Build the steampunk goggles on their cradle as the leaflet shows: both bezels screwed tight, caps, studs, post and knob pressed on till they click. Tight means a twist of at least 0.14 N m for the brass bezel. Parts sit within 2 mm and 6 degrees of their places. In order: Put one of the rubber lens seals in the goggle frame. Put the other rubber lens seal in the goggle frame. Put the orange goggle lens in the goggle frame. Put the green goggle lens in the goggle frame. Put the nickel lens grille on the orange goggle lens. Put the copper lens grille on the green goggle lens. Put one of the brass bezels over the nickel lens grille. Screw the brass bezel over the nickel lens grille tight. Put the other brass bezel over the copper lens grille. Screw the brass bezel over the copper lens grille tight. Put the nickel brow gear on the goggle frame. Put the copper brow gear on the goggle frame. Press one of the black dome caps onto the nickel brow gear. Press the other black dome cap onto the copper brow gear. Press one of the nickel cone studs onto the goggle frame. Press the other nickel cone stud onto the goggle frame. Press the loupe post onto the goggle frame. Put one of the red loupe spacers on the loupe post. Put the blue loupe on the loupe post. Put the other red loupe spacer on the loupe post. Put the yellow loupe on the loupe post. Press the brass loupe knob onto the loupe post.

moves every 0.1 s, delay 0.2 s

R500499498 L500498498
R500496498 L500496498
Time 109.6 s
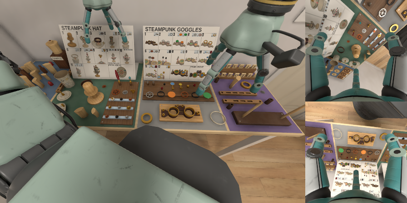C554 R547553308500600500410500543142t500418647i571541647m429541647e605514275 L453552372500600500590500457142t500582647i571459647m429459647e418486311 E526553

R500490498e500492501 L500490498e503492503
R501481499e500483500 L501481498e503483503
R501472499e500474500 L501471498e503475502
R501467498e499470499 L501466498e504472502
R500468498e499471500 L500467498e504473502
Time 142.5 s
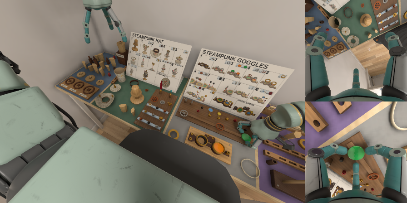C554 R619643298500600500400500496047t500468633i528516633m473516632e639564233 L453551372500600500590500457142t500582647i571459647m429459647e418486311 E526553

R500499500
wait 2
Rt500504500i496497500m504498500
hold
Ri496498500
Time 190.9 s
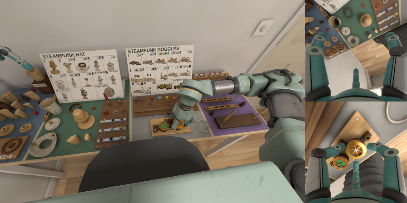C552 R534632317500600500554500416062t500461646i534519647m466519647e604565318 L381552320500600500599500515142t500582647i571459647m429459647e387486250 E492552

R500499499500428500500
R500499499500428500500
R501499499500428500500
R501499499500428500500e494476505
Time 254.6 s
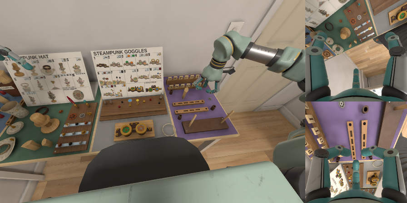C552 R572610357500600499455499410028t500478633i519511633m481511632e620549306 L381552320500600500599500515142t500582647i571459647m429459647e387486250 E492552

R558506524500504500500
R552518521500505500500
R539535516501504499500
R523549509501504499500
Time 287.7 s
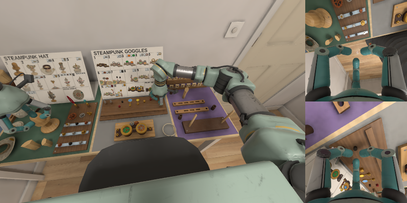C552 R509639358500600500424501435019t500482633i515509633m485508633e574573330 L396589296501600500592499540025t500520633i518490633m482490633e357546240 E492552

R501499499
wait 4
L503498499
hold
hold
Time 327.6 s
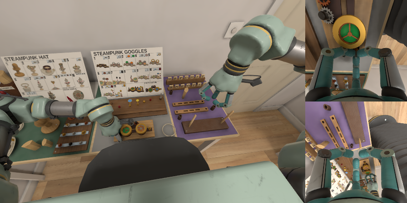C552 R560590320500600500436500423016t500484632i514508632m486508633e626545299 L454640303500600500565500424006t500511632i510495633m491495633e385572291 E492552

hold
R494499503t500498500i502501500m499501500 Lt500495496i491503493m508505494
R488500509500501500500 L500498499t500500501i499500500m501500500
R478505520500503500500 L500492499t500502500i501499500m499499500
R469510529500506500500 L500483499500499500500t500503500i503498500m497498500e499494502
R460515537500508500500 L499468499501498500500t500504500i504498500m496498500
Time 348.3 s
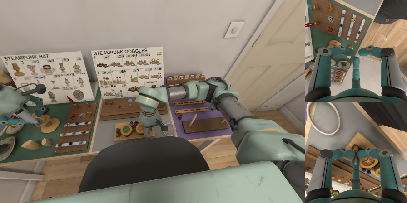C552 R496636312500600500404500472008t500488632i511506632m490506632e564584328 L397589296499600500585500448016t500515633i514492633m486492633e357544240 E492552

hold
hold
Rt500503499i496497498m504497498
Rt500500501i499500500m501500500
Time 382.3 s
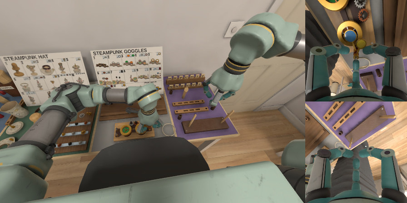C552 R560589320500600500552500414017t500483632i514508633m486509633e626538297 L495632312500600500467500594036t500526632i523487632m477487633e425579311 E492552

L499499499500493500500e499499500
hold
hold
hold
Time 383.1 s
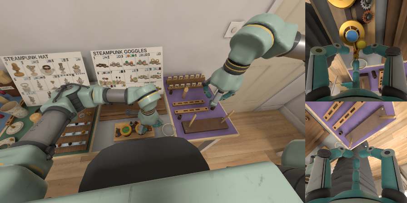C552 R560589320500600500552500414017t500483632i515508633m486509633e626538297 L495633312500600500457500590036t500526632i523487632m477487633e425579311 E492552

R457507522t500499500 L499480499
R445512528 L499463499
R439514532 L499449499
R436515533 L495437498
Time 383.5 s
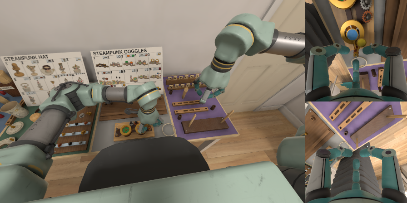C552 R550591326500600500552500414021t500481633i516509633m484510633e619537305 L495629312500600500457500590036t500526632i523487632m477487633e425577312 E492552

R435515533 L488432496
R435516533 L472438494
R434516533 L456449492
R434516533 L440465490
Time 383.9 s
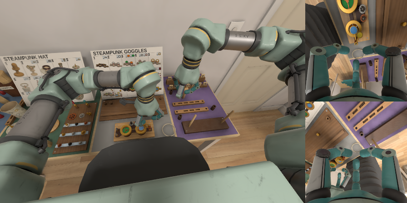C552 R530596336500600499552499414021t500481633i516509633m484510633e601539319 L493610311500600500457500590036t500526632i523487632m477487633e425565314 E492552

R434516533 L431477488
R435515534 L427486487500500500500e427494466
R436516533 L426489487
R439521532501501501500 L426490487
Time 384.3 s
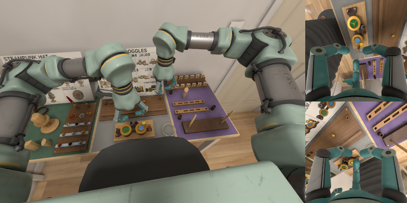C552 R509602347500600499552499414021t500481633i516509633m484510633e579541329 L475598308500600500457500590036t500526632i523487632m477487633e409555310 E492552

R445530529 L426490487
R460545521 L427490487
R477558512 L427491487
R491565505 L428491487
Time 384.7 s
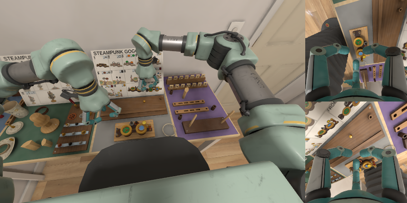C552 R489610358500600499551499414021t500481633i516509633m484510633e558546334 L451596304501600500457500590036t500526632i523487632m477487633e387553295 E492552

R499564501 L428491488
R502552499 L428490488
R502539499 L428490488
R501522499 L431490488
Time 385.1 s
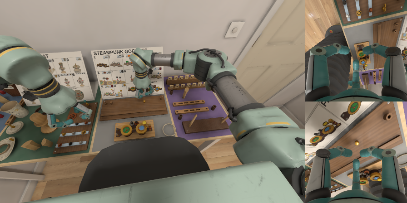C552 R485630360500600499551499414021t500481633i516509633m484510633e550558334 L427593301501600500457500590036t500526632i523487632m477487633e368550272 E492552

L436491488
L448492491
L462494493
R502499499 L478496496
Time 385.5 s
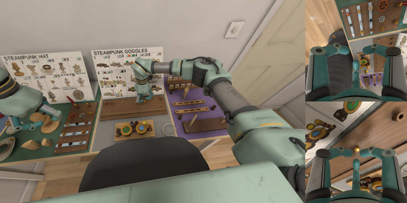C552 R485638360500600500551500414021t500481633i516509633m484510633e550565333 L404590297501600500457500590036t500526632i523487632m477487633e359548248 E492552

hold
hold
hold
hold
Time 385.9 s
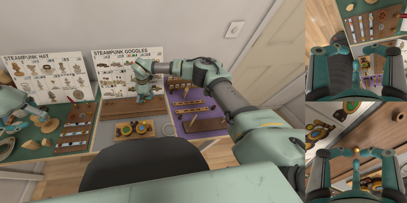C552 R485638360500600500551500414021t500481633i516509633m484510633e550565333 L396589296501600500457500590036t500526632i523487632m477487633e357547240 E492552

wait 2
R502498499 L503498499
L504498499
hold
R502499499
hold
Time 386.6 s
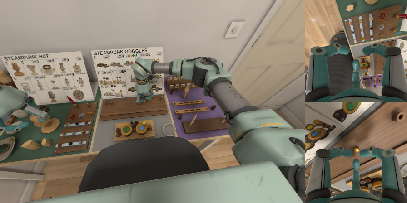C552 R486638360500600500551500414021t500481633i516509633m484510633e550565333 L397589296500600500457500590036t500526632i523487632m477487633e357547240 E492552

hold
hold
R502505499
R502511499
R502516499
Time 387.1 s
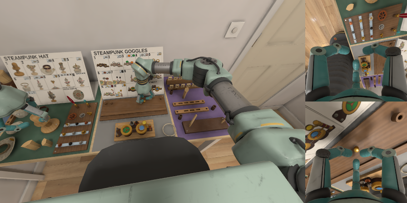C552 R486638360500600500551500414021t500481633i516509633m484510633e550565333 L397589296500600500457500590036t500526632i523487632m477487633e357547240 E492552

R501516499
hold
R501505499
hold
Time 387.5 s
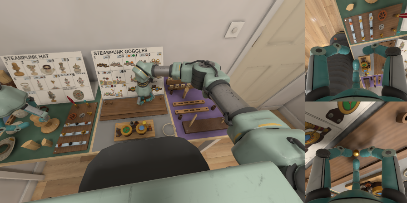C552 R486644360500600500551500414021t500481633i516509633m484510633e550568333 L397589296500600500457500590036t500526632i523487632m477487633e357547240 E492552

hold
hold
Rt500505500i496498500m504497500
Rm505497500
Rt500505500i496497500
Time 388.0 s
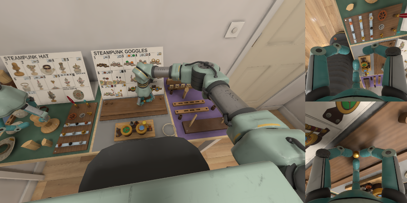C552 R486645360500600500551500414021t500481633i516509633m484510633e549569332 L397589296500600500457500590036t500526632i523487632m477487633e357547240 E492552

Rt500505500i495497500m505497500
Rm505497500
Rt500500499i498499498m502499498
Rt500502497i495497495m505497495
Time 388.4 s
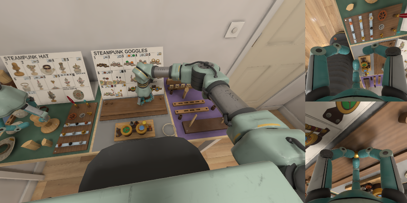C552 R486644360500600500551500414010t500487633i512507633m488507634e549569332 L397589296500600500457500590036t500526632i523487632m477487633e357547240 E492552

hold
Ri496498497m504498497
Rt500503498
R501498499t500504498i495497497m505498497
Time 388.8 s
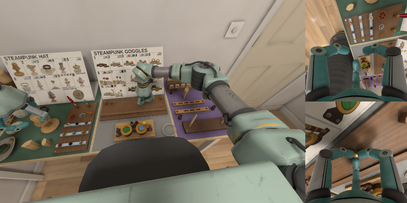C552 R486644360500600500551500414009t500487632i511506632m490506632e549569332 L397589296500600500457500590036t500526632i523487632m477487633e357547240 E492552

R501492499t500504497m505497496
R501483499t500505497i494496496m506497496
R501469499
R501456498t500506496i492495495m507496495
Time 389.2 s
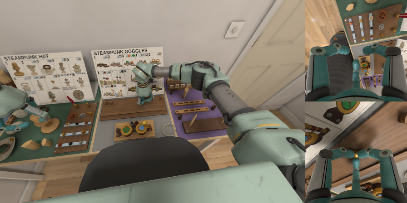C552 R486644360500600500551500414009t500487632i511506632m490506632e549569332 L397589296500600500457500590036t500526632i523487632m477487633e357547240 E492552

R502445493
R504441485
R507452468
R511469451
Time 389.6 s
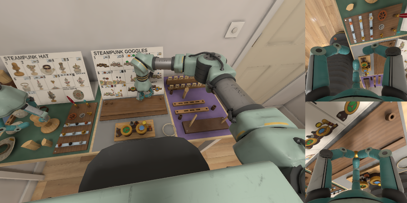C552 R486630359499600500551500414009t500487632i511506632m490506632e551561334 L397589296500600500457500590036t500526632i523487632m477487633e357547240 E492552

R514485437e524498499
R516493432
R516497429
R515499430
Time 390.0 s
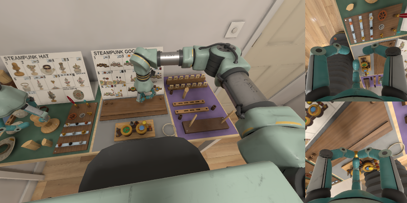C552 R489620344499600500551501414009t500487632i511506632m490506632e558554334 L397589296500600500457500590036t500526632i523487632m477487633e357547240 E492552

R514501433499500499500
R513502440
R511505453
R508509468
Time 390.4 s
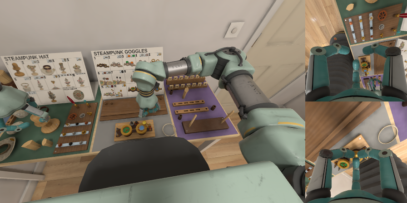C552 R494620322500600501551501414009t500487632i511506632m490506632e563556334 L397590296500600500457500590036t500526632i523487632m477487633e357548240 E492552

R505508482
hold
hold
Ri492495494m507495495
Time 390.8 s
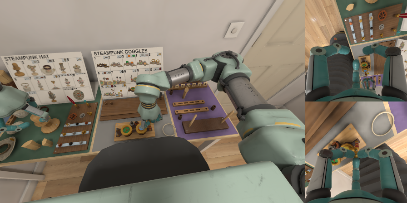C552 R496623312500600500551500414009t500487632i511506632m490506632e563559334 L397590296500600500457500590036t500526632i523487632m477487633e357548241 E492552

hold
hold
R501504498t500510493i488492489m512493490
R502508497t500511492i487491488m513492489
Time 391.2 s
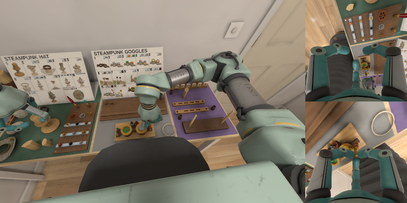C552 R496623312500600500551500414009t500487632i511506632m489506632e563560334 L397590296500600500457500590036t500526632i523487632m477487633e357548240 E492552

R502511497
R502512498
R501511499i486491488
R501511499t500512492i485490487m515491488
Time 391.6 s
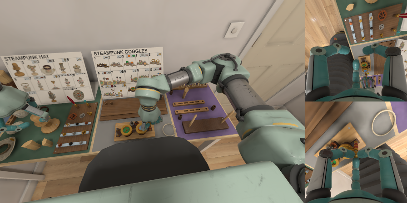C552 R497626311500600500551500414009t500487632i511506632m489506632e563561333 L397590296500600500457500590036t500526632i523487632m477487633e357547240 E492552

R501508499t500512491i485490486m516490487
Rt500514490i483488484m517489485
Rt500515489i481487482m519488483
Ri480489482m520489481
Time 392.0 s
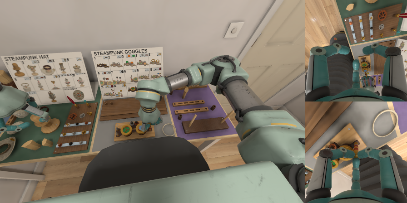C552 R496628312500600500551500414009t500487631i511506632m489506632e563563333 L397590296500600500457500590036t500526632i523487632m477487633e357548241 E492552

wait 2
R501501498
R501496498
hold
R501496498
Rt500512492i484491487m516491486
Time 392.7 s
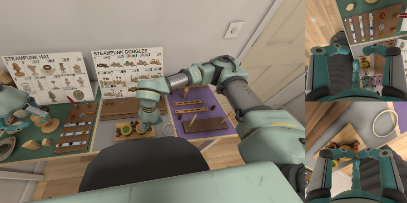C552 R497627312500600500551500414009t500487632i511506632m489506632e563563333 L397590296500600500457500590036t500526632i523487632m477487633e357548241 E492552

Rt500510493i486491488m515492488
Rt500512491i484490486m517491485 L501498498
Rt500513490i482489484m519490483
Rt500515489i480488482m520489481
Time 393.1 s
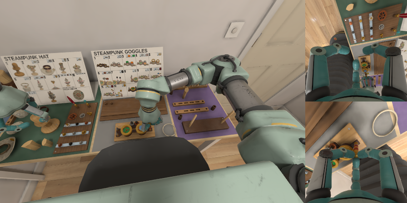C552 R497627311500600500551500414009t500487632i511506632m489506633e563563333 L397590296500600500457500590036t500526632i523487632m477487633e357547240 E492552

R501500499
R501501499
hold
hold
hold
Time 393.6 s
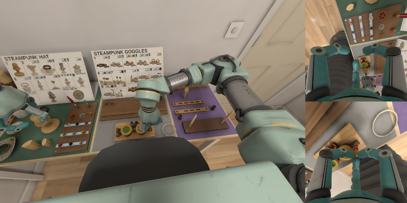C552 R497627311500600500551500414009t500487632i511506632m489506633e563563333 L397590296500600500457500590036t500526632i523487632m477487633e357547240 E492552

Rt500508495i489494492m511494492
Rt500501500i499500500m501500500
Rt500498500i501501500m499501500
Rt500497500i503502500m497502500
Rt500495500i504502500m496502500
Rm496502500
Rt500498500m497502500
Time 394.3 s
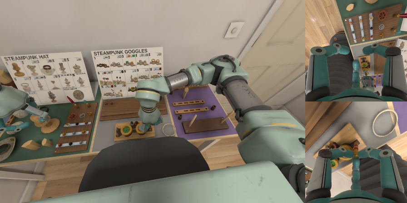C552 R497627311500600500551500414012t500485632i512507632m488507633e563563333 L397590296500600500457500590036t500526632i523487632m477487633e357547240 E492552

Ri502501500
R501494499
R501486499
R501473499
R502458500
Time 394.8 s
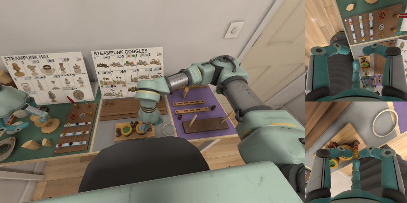C552 R497627311500600500551500414019t500482632i515509632m485509633e563563333 L397590296500600500457500590036t500526632i523487632m477487633e357547240 E492552

R507446500t500500501
R516438501
R530442502
R546452504
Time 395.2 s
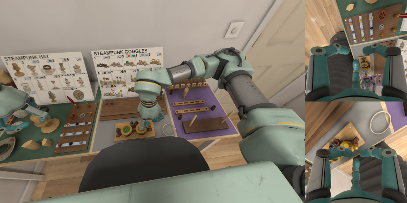C552 R497616311500600500551500414020t500482632i516509632m485509633e563555334 L397590296500600500457500590036t500526632i523487632m477487633e357547240 E492552

R559465506
R567476507
R571482508
R572485508
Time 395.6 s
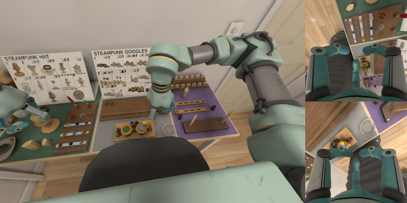C552 R509600313500600500551500414020t500482633i516509632m484509633e577543331 L397590296500600500457500590036t500526632i523487632m477487633e357547240 E492552

R572486508500500500500
R572487507
R570488507
R567488507
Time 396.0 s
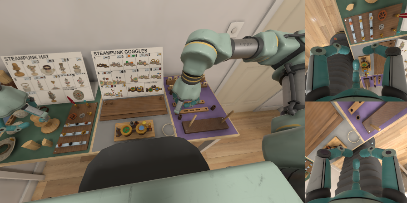C552 R532595317500600500551500414020t500482633i516509632m485509633e602540320 L397590296500600500457500590036t500526632i523487632m477487633e356548240 E492552

R557489506
R545491504
R530494502
hold
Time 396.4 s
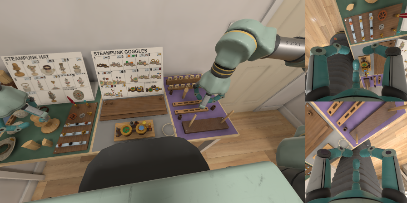C552 R553591319499600500551500414020t500482633i516509632m485509633e622539303 L396590296500600500457500590036t500526632i523487632m477487633e356548240 E492552

R506498500
hold
hold
hold
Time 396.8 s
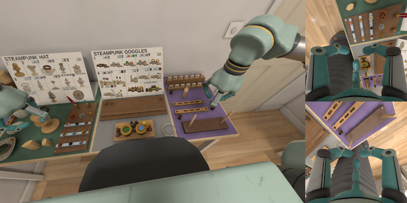C552 R561590320500600500551500414020t500482633i516509632m485509633e627539297 L396590296500600500457500590036t500526632i523487632m477487633e356548241 E492552

hold
hold
hold
R500500499
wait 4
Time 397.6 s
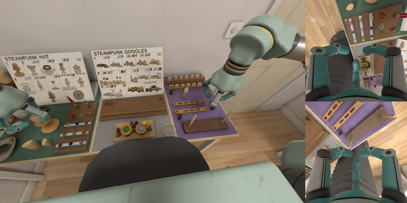C552 R561590320500600500551500414020t500482633i516509632m485509633e627539297 L397590296500600500457500590036t500526632i523487632m477487633e356548240 E492552

hold
hold
hold
hold
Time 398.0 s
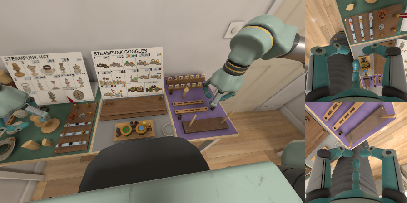C552 R561590320500600500551500414020t500482633i516509632m485509633e627539297 L397590296500600500457500590036t500526632i523487632m477487633e356548240 E492552

hold
hold
hold
hold
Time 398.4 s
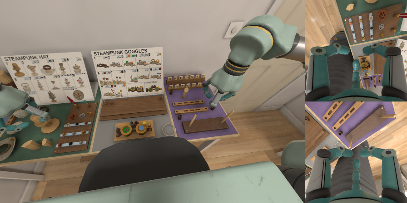C552 R561590320500600500551500414020t500482633i516509632m485509633e627539297 L397590296500600500457500590036t500526632i523487632m477487633e356548240 E492552

done
